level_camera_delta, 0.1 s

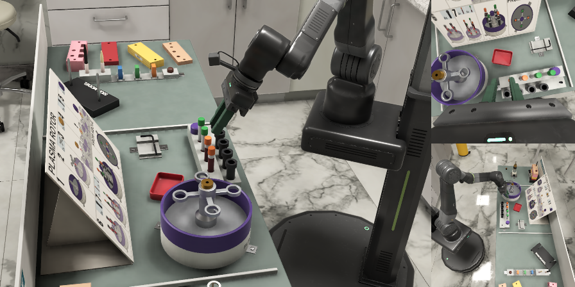R 29 742 1172, -46 89 -4, -10 0 99, 27. Base. Camera 932, 2 56 83, 100 -4 0

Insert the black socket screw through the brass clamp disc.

R499517554502500487498 B500500500
